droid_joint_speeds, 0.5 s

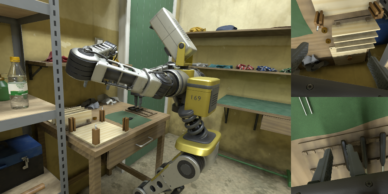R joints 102 33 -107 108 -83 77 -14, 405 -106 862, -1 0 -100, 100 -5 -1, 26. L joints 122 66 -96 126 -88 89 -142, 407 248 1035, 43 0 -90, 33 93 17, 110. Torso joints 332. Base. Camera -298 791 1182, 57 -79 -22, -80 -59 6

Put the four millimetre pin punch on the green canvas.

[-0.10, 0.15, -0.08, 0.00, -0.15, -0.09, -0.11, 0.76, 0.00, 0.00, 0.00, 0.00, 0.00, 0.00, 0.00, 0.00, -0.001, 0.000, 0.000, 0.000]
